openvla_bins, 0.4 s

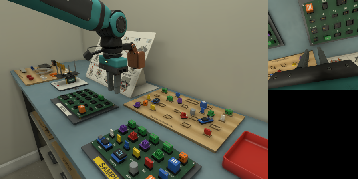R -75 -2 626, 0 93 38, -66 -28 69, 30. Camera 313, 0 -93 -38

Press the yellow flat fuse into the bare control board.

194 140 112 128 126 127 69
